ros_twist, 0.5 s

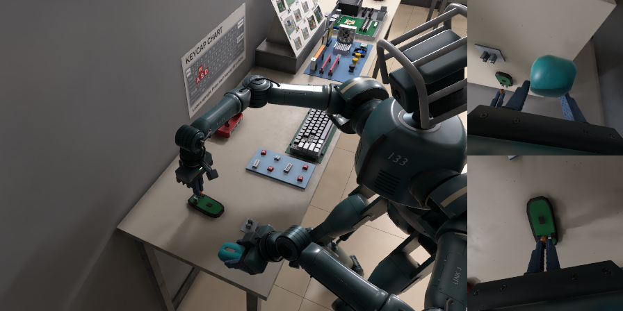R 582 -187 63, -1 0 -100, 80 59 -1, 6. L 547 61 70, 47 -50 -73, 72 69 -1, 57. Base. Camera 691 535 916, -21 -68 -70, -94 33 -3

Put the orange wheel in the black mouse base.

right_twist: {linear: {x: 0.008, y: -0.009, z: -0.009}, angular: {x: 0.00, y: 0.00, z: 0.00}}
right_gripper: {position: 0.000}
left_twist: {linear: {x: 0.000, y: 0.000, z: 0.000}, angular: {x: 0.00, y: 0.00, z: 0.00}}
left_gripper: {position: 0.048}
cmd_vel: {linear: {x: 0.000, y: 0.000}, angular: {z: 0.000}}
